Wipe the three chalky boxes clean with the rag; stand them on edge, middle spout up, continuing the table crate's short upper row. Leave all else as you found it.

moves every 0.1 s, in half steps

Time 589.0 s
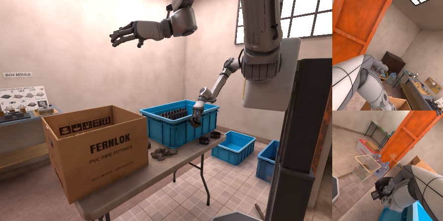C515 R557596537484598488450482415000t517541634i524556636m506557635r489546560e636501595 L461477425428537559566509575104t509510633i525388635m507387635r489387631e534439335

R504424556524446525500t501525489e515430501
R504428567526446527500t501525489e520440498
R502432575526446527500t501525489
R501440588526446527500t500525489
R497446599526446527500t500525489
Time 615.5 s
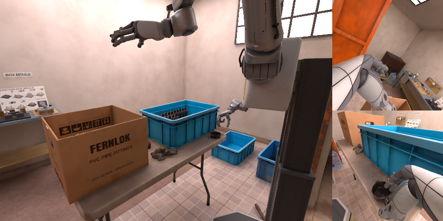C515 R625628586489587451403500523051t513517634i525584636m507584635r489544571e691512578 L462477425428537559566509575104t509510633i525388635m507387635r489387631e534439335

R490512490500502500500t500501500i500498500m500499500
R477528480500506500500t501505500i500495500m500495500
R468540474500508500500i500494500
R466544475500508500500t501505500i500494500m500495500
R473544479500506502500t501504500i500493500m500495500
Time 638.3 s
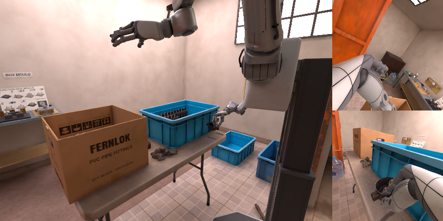C515 R605620570472587459404473509000t517539634i525553635m507554635r489545562e698521571 L462477425428537559566509575104t509510633i525388635m507387635r489387631e534439335

R476390477535472548500t502526489r500501498
R467400481539476549500t502526489r500501499
R458408487543480546500t502526489
R451414492548484541500t502526489
R443420500551488538500t502526489
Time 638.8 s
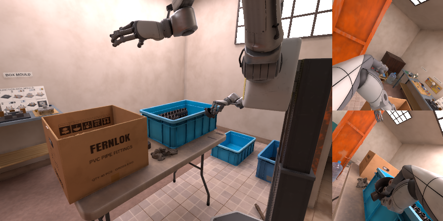C515 R594593567443581484424441472000t517539634i525553636m507554635r489546560e708519564 L461477425428537559566509575104t509510633i525388635m507387635r489387631e534439335

R434428508556492531500t501526489
R426436516560496522500t501526489
R422446527562500511500t501526489
R419456534564502500500t501526489i497487494
R419466542563500490500t501526489
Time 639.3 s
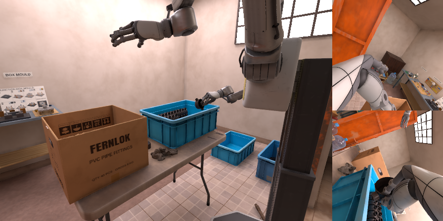C515 R573576575432569525434457438000t517539634i525553635m507554635r489546560e703526566 L461477425428537559566509575104t509510633i525388635m507387635r489387631e534439335

R424476545560498483500t501526489
R434486545551494481500t501526489i495489495
R444490543545492480500t501526489i495489495
R454494541540492479500t501526489
R463496539535488480500t501526489i497487494
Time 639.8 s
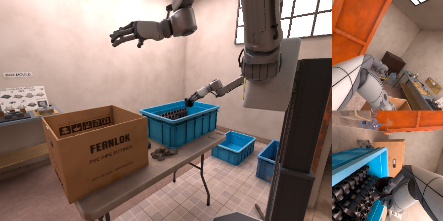C515 R555573588441561553435503424000t517539634i525554635m507554635r489546560e680508585 L461477425428537559566509575104t509510633i525388635m507387635r489387631e534439335

R469500537529486481500t500526489
R469500537529486481500t500526489
R470502539529482481500t500526489
R471506543529476481500t500526489
R469510544529472481500t500525489
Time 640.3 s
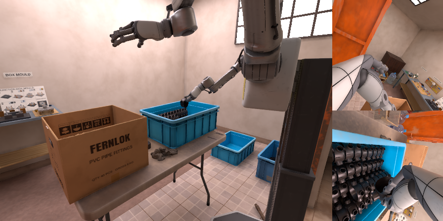C515 R545574600441554559452536420000t517539634i525554635m507554635r489546560e660492592 L461477425428537559566509575104t509510633i525388635m507387635r489387631e534439335

R468512550533466481500t500525489
R468516558537458482500t500525489
R471518562535450484500t499525489e417470506
R476522560532446487500t499525489e425488504
R482524559531444493500t499525489
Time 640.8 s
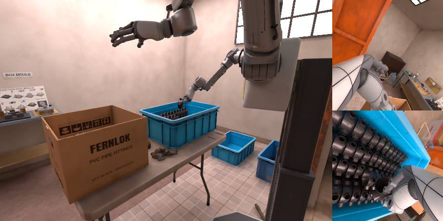C515 R536579616424546547493566425000t517539633i525554635m507554635r489546560e640483594 L461477425428537559566509575104t509510633i525388635m507387635r489387631e534440335

R487526554530444496500t499525490
R492530549526444498500t499525490
R494532546525442503500t499525490
R497534542524440507500t499525490
R499534535522440507500t498525490
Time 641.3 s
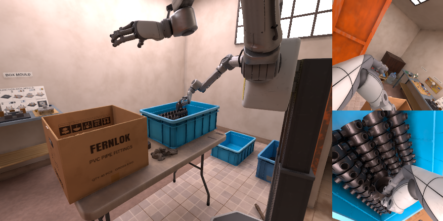C515 R532587628408537509529582451000t517539634i525554635m507554635r489546560e631497595 L461477425428537559566509575104t509510633i525388635m507387635r489387631e534440335

R499538525521444510500t498525490
R497542515519450510500t498525490
R495542505512468508500t498525490e456562485
R493538495505488503500t498525490
R496524493t498525490i497488495
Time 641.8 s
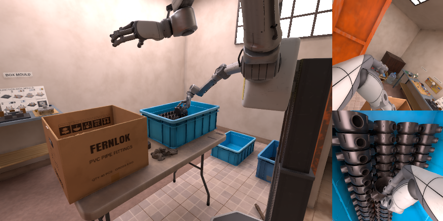C515 R531599631408532478537589474000t517539634i525554635m507554635r489546560e620514592 L461477425428537559566509575104t509510633i525388635m507387635r489387631e534439335

Rt498525490
Rt497525490
Rt497525490i498486494
R502498498t497525490
R499514496504502499500t497525490
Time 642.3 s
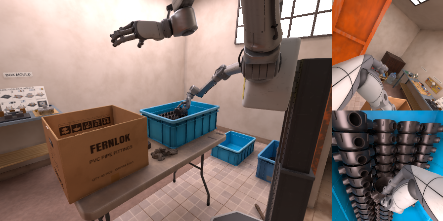C515 R531600631408532478537589474000t517539634i526553635m507554635r489546560e620515592 L462477425428537559566509575104t509510633i525388635m507387635r489387631e534439335

R501532494508502498500t497526489i496490495
R500542490510502498500t497526489i496491496
R499542488509502496500t497526489
R493532485508502498500t497525489i496489495
R488520482504502499500t497525489
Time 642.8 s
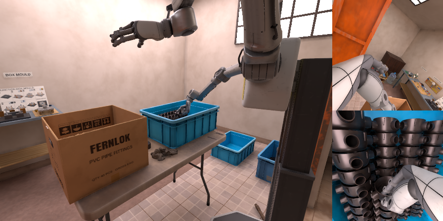C515 R529611629408535482538590481000t517539634i526554635m507554635r489546560e619520591 L461477425428537559566509575104t509510633i525388635m507387635r489387631e534439335

R486510483t496525490
R486506485t496525490i497487495
R492502490t496524490
Rt496524490i497486494
Rt496525490
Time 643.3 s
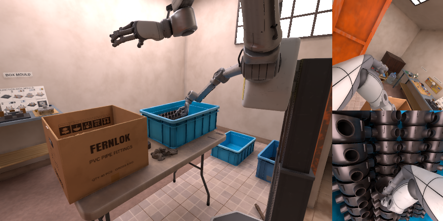C515 R526613626408536483539590481000t517539634i525554636m507554635r489546560e617521590 L461477425428537559566509575104t509510633i525388635m507387635r489387631e534439335

Rt496525490i497488495
Rt497521492i498489496m499489494
Rt498509497i500495498m500496498
Rt500499500i500499500m499500500
Ri500503501m499501500
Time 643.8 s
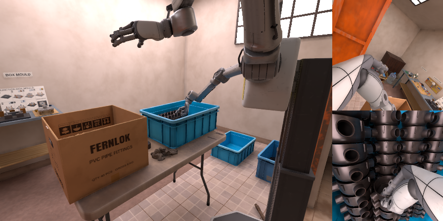C515 R527613626408536483539590481000t516537634i525552635m507554635r489546560e617521590 L461477425428537559566509575104t509510633i525388635m507387635r489387631e534439335

Ri501507502
Rt500501500i500504501m500501500
Rt500499500i500503500m500502500
Rt499495499i500508500m500508499r500499502
Rt499491500i500515501m500513500r500499506
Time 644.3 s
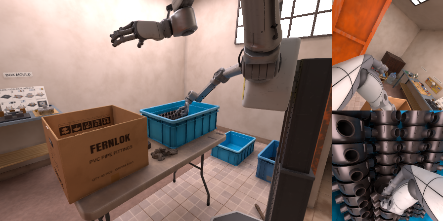C515 R527613626408536483539590481006t516535634i524556636m507558635r489546560e617521590 L461477425428537559566509575104t509510633i525388635m507387635r489387631e534439335

Rt498489500i500516500m500514500r500499506
Rt498489501i501515500m500513501r500499506
Rt498490500i501512499m500511500r500499505
Ri501509499m500508500r500499504
Rt500497500m500505500r500499503
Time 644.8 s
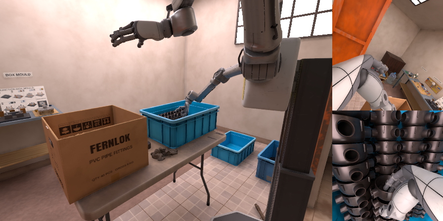C515 R527613626408536483539590481042t513519634i525578635m507578635r489544570e617521590 L461477425428537559566509575104t509510633i525388635m507387635r489387631e534439335

Rt500501500
hold
Rt500502500
R502498498
Rt500501500
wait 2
R512496508
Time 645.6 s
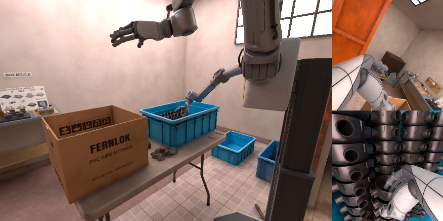C515 R527613626408536483539590481043t514521634i526580635m507580635r489543571e617521590 L461477425428537559566509575104t509510633i525388635m507387635r489387631e534439335

R525494519
R535482527
R537466531
R537440527
R534420517e532432515
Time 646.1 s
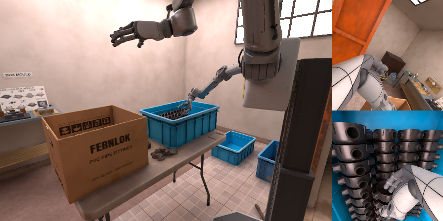C515 R536603634408536483538590481043t514521634i526580635m507580635r489543571e623516592 L461477425428537559566509575104t509510633i525388635m507387635r489387631e534440335

R543410511
R554410504
R558416504
R554424504
R544440503
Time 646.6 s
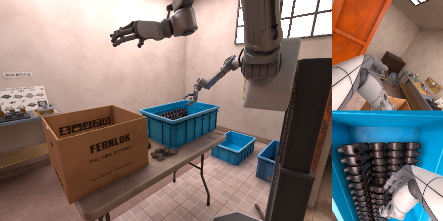C515 R550582636408536484538590481043t514521634i526580635m507580635r489543571e639496595 L462477425428537559566509575104t509510633i525388635m507387635r489387631e534439335

R531456501
R518474500
hold
hold
hold
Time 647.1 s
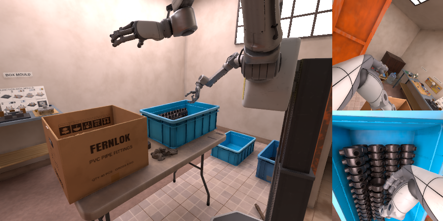C515 R553578636408536483539590481043t514521634i526580635m507580635r489543571e643492595 L461477425428537559566509575104t509510633i525388635m507387635r489387631e534439335

hold
hold
hold
hold
hold
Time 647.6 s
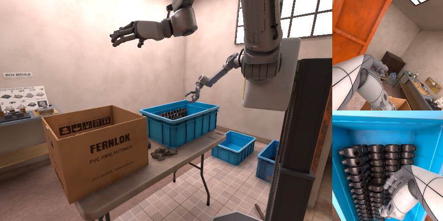C515 R553577636408536483539590481043t514521634i526580635m507580635r489543571e643492595 L461477425428537559566509575104t509510633i525388635m507387635r489387631e534439335

hold
hold
hold
hold
hold
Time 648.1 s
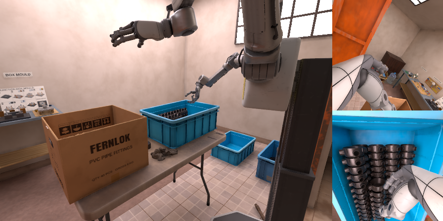C515 R553578636408536483539590481043t514521634i526580635m507580635r489543571e643492595 L461477425428537559566509575104t509510633i525388635m507387635r489387631e534439335

done
